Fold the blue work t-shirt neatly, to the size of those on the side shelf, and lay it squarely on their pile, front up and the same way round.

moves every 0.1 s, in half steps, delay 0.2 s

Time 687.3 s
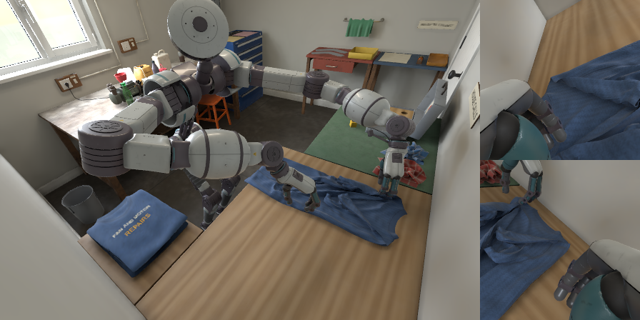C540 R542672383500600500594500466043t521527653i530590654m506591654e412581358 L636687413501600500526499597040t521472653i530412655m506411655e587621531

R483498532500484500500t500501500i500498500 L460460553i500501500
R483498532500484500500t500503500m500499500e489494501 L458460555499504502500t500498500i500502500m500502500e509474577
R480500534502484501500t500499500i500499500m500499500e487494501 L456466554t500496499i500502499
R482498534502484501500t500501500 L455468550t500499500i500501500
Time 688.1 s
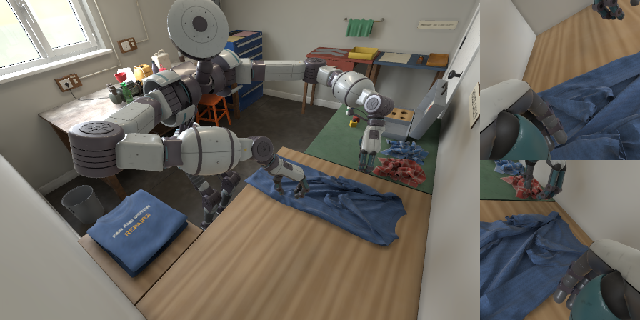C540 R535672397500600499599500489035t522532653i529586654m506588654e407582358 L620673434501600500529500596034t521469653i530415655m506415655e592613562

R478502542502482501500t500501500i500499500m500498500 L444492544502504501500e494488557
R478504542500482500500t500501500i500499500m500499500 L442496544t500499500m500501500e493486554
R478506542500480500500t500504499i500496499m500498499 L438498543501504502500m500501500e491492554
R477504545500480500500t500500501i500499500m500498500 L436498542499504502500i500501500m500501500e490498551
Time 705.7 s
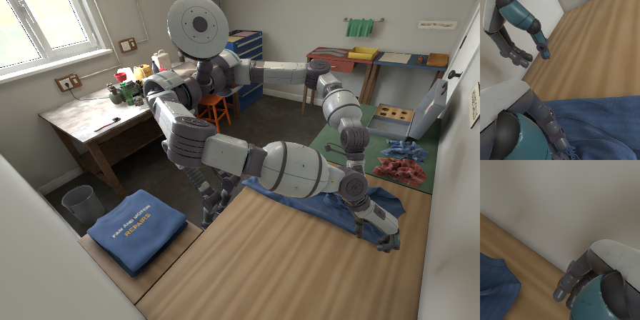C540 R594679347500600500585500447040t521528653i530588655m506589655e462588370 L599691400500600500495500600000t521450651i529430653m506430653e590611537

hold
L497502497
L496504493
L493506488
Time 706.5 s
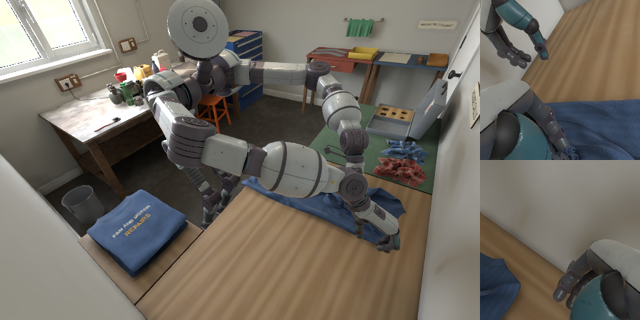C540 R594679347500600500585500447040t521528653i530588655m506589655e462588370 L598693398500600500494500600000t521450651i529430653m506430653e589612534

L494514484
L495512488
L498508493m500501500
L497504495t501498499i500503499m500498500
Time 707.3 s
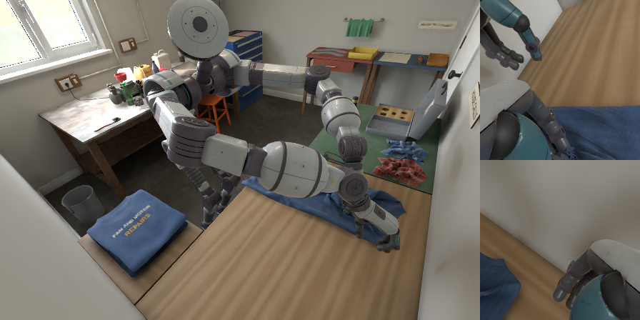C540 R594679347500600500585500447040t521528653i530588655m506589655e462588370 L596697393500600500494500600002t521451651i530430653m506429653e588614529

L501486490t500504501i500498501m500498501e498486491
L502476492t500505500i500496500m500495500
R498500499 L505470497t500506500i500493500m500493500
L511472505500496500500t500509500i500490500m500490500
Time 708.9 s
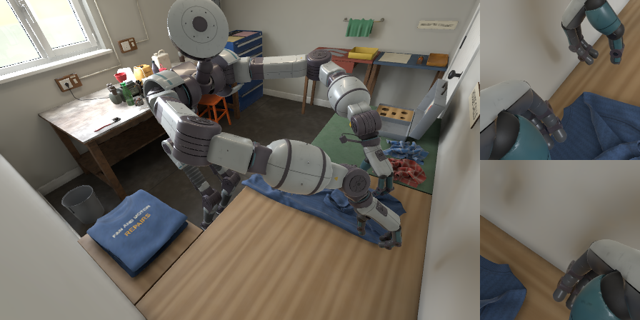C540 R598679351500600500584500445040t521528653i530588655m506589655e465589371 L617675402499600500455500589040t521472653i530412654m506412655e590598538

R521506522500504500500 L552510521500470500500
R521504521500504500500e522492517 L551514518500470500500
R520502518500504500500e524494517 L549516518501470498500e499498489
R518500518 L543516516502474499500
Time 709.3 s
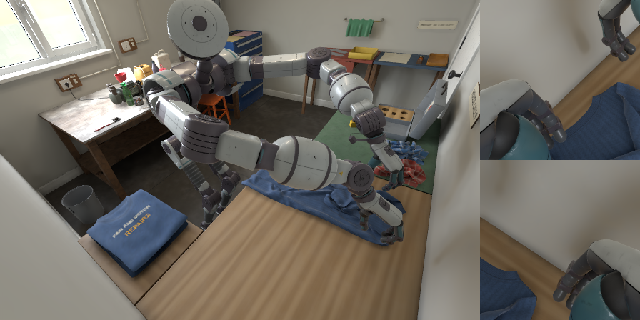C540 R602680356500600500582500443040t521528653i530588655m506589655e470589374 L629675407500600500437500577040t521472653i530412654m506412655e590597539

R514502516500502500500 L536512512501478498500
R509502513500502500500 L526512510501484498500
R508502508 L519508505501488498500
R505500504498502499500 L512504503
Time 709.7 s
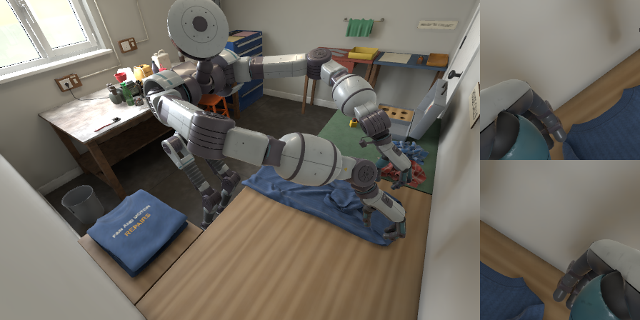C540 R605681359500600501581500441040t521528653i530588655m506589655e474589377 L638678410500600500423500564040t521472653i530412654m506412655e589598537

hold
R500498500500500500500
hold
hold
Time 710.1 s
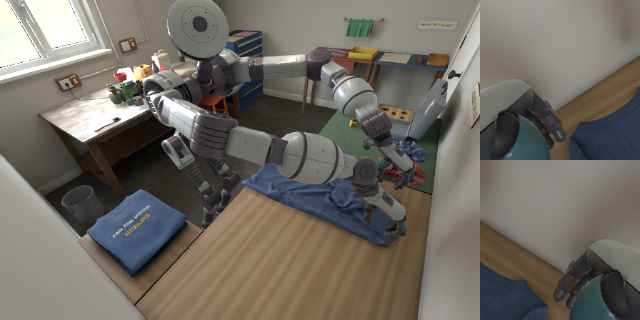C540 R607681360500600500580500440040t521528653i530588655m506589655e476589378 L641679411500600500420500559040t521472653i530412654m506412655e589598536

hold
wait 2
R498500499
hold
hold
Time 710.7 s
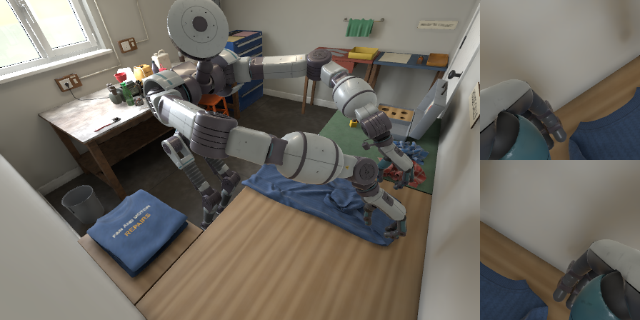C540 R607681360500600500580500440040t521528653i530588655m506589655e475589378 L640679411500600500420500560040t521472653i530412654m506412655e589598536

hold
R504506499 L505504495
R511512497t500499500 L511510491499502502500i500499500
R518520495501498502500 L518520482501502502500
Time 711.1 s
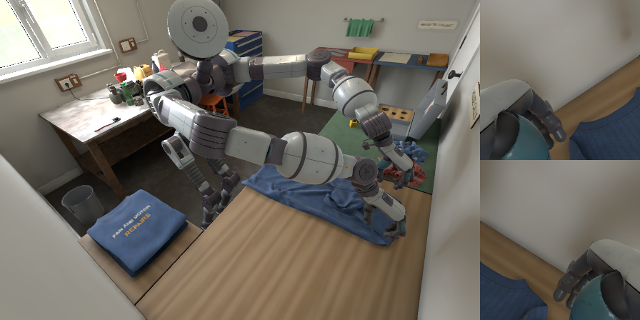C540 R606681360500600500580500440040t521528653i530588655m506589655e475589377 L640679411501600500420500560040t521472653i530412654m506412655e589598536

R521526491501496502500i500501500m500501500 L524526480502502501500t500501500m500499500
R525534492501494502500t500499500 L526534474502504501500i500499500
R526538491 L528538473501506502500t500501500m500499500e489528451
R523540494500496500500t500499500i500501500m500501500 L526544474t500501500i500499500m500499500
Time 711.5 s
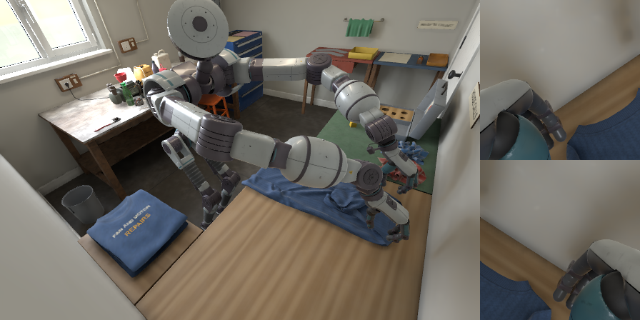C540 R610685359499600501581502442041t521527653i530589655m506589655e479593379 L644683407499600501421499561041t521473653i530411654m506411655e588602531

R518542495500496500500t500499500 L522546479500502500500
R511540497e517526513 L514544487500502500500
R507534498 L508538494
R502524501500500500500 L502528499
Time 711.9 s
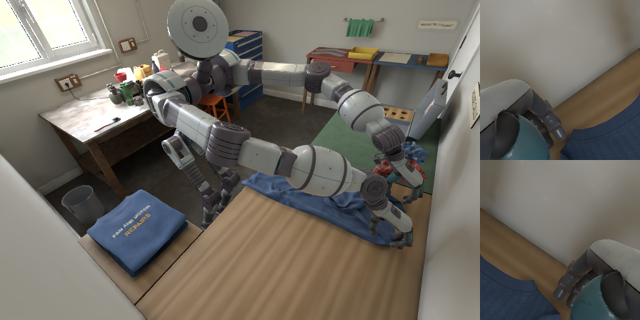C540 R614694358498600502583503444043t521527653i530590655m506590655e484601382 L649692402497600502423496563043t521473653i530410654m506410655e586609522

R498518499 L499520502
R500512500 L500514500
R500514500 L500514500
R500512500 L500512500
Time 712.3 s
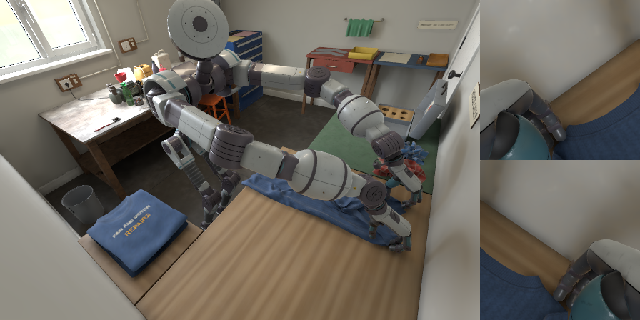C540 R615698358497600502583503444043t521526653i530590655m506590655e486605384 L649698402497600502423497564043t521474653i530410654m506410655e585613520

L499512502t501500500
hold
R501508498t500499500 L502512501
hold
Rt500498500
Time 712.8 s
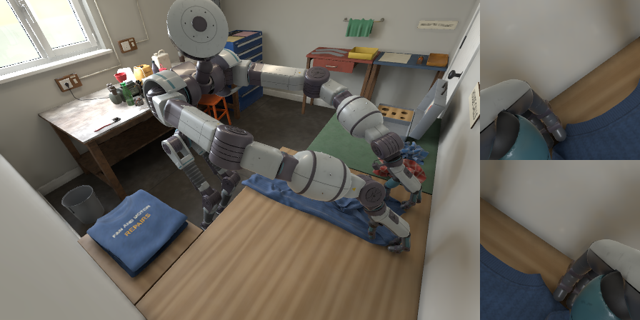C540 R615699358498600502583503444043t521527653i530590655m506590655e486606384 L649698402497600502423497564043t521473653i530410654m506410655e584614519

Lt500501500
L500510500
R500506500498500499500 L500508500499500498500
Rt500502501i499497500m500497500 L499508502t500498500i500503500m500503500
R498504501499500498500t500504500i499496499m500497499 L497508503499500498500t501495500
R495506503t501510499i500493499m500496499 L495508503499500498500t501490499i500506499m500504499
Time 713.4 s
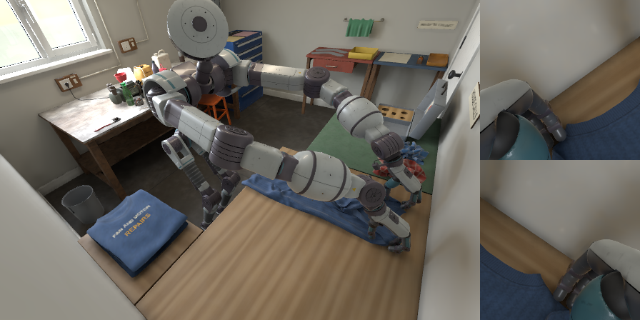C540 R615699358498600502583503444043t521526653i530590655m506590655e486606384 L649698402498600502423497564043t521474653i530410654m506410655e585614519

R493506502499500498500t501515497i500490498m500494498 L495508503t501486497i500508498m500505498
R496506501 L497508503t501487497i500508498
R498506501t501510498i500494499m500495499 L497508503t501490498i500506499m500504499
R497504503t501506499i500496500m500496500 L497506503499500498500
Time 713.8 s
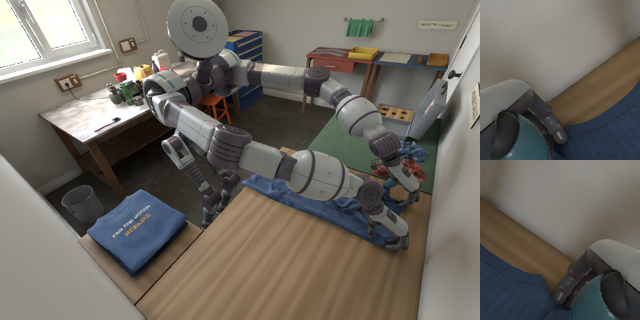C540 R614699358499600501583502444029t522534652i530582654m506585654e485605383 L648698403499600501423498564030t522466652i530416653m506415654e585613521

Rt501505499 L497504503t500496500i500502500m500503500
R498504501499500498500t500505499i500496499m500497500 L497504503t500496500i500503500m500503500e502494507
R497504503t500505499i500496499m500497500 L497506503498500499500t500496499i500503500m500503500e502492507
R495504503i500496499m500497500 L497504503t500496499i500504500m500503500
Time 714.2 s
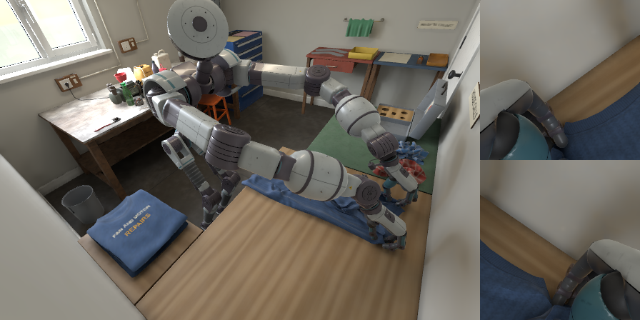C540 R613699359499600501583501444015t522543651i530576653m506580653e484604382 L648698403500600501423500564016t522457650i530422653m506419653e586613523

R496504501499500498500t501504500i500496500m500497500 L497504503499500498500t500496499m500503500
Rt501504500 L497506503i500503500m500503500
Ri500497499m500497499 Lt500497500i500503499m500503500
R500504500t500505499i500496499m500496499 Lt500497500i500503499
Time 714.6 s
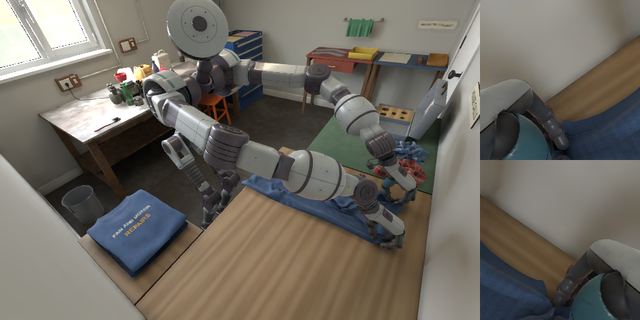C540 R612700360501600500583499444008t522546650i530573653m506577653e482603381 L647699404501600500423501564009t522453650i530425653m506422653e586611524

Ri500496499 Lt500497500i500503499m500502500
Ri500496499 Li500503500m500502500
Rt500505499i500495499m500497500 Lt500497500i500503500m500502500
Lt500496500i500503500m500503500
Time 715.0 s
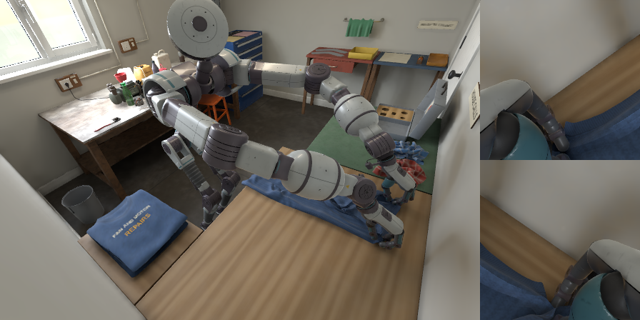C540 R612699360501600500583499444005t522548651i530571653m506575653e482602381 L647698404501600499423501564004t523451650i530428652m506425653e586611525

Rm501497500 Lt500496499i500503499
Rt500506498i499495498m501496499 Lt500495498i500504499m500503499
Ri499494498 Lm500503499
Rt500507498
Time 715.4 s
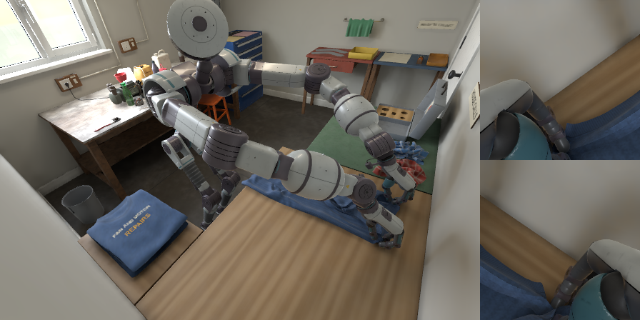C540 R612699360501600500583499444004t522548651i530571653m506573654e482602381 L647698404501600499423501564000t522449650i530430652m506428653e587611525

Lt500495499
Rm500497499
hold
L502504499503500503500t500499500i500501500m500500501
Rm500497499 L505500495505500505500t499506501i500497501m500497501
L508498494t499514503i500491502m500492502
L507494496t499510503i500494502m500496501
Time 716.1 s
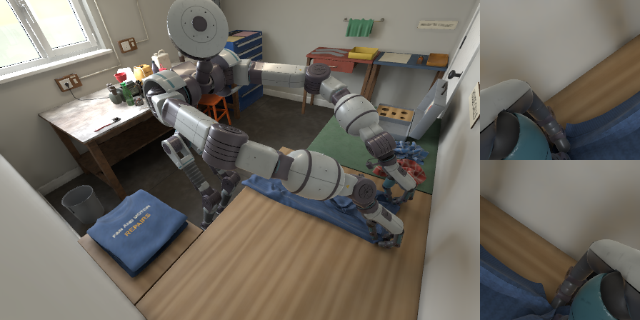C540 R612699360501600500583499444003t522548651i529571653m506572654e482602381 L647698404500600501423500564000t522450651i530430653m505429653e586611524

L503490497t499511502i500493501m500495500
L501488498i500499500m500499500
L498492499t500506500i500496500m500496500
L498496501t500505499i500494500m500493500
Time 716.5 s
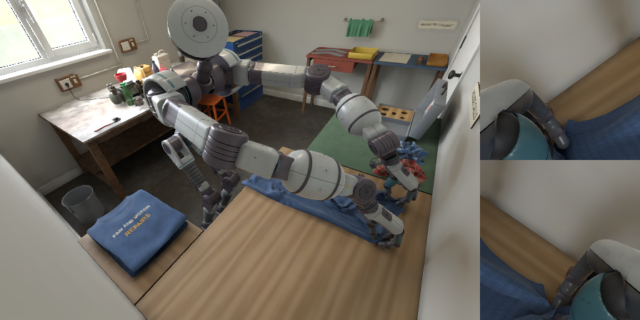C540 R612699360501600500583499444002t522548651i529570653m506572654e482602381 L648697403499600501423498564020t521463654i530422655m505422654e586611522

Lt500507500i500491500m500490500
Lt500508500i500491500m500491500
hold
hold
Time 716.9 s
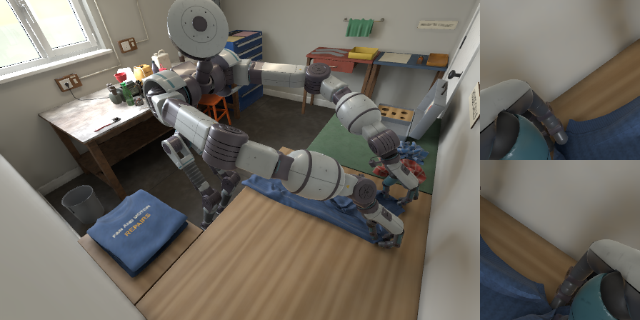C540 R612699360501600500583499444002t522548651i529570653m506572654e482602381 L647696403499600501423498564035t521470653i530414655m505414654e586610523

hold
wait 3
L495504503497512497500t501497500i500503500m500502500
L490506506495524495500t501494500m500501500
L492510506495526496500t501490498i500505499m500502499
